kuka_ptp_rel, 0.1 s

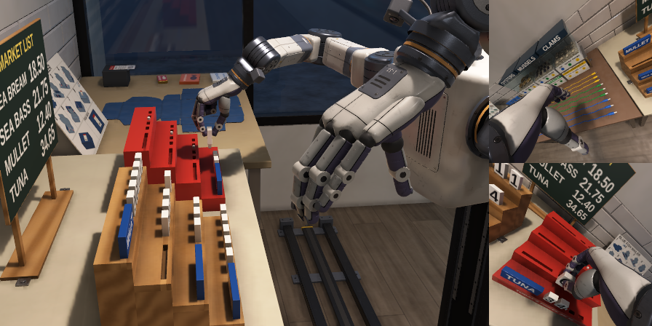R joints 89 94 -82 134 -122 68 -122, 455 -385 152, 14 -2 -99, 97 -20 14, 7, tips 15 36 124, 24 58 125, 6 58 125, -10 41 58, -22 41 53. L joints 121 72 -81 93 -92 93 -159, 511 432 365, 0 0 -100, -100 0 0, 96, tips 15 12 123, 21 -106 124, 4 -106 125, -13 -107 122, -28 -104 102. Torso joints 646. Camera 778 891 620, -28 -88 -39, -95 31 -1

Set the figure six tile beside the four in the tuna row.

R: PTP_REL {A1 0.94, A2 3.77, A3 -2.42, A4 -1.43, A5 1.49, A6 -3.53, A7 -4.62}
R: GRIP(0.0)
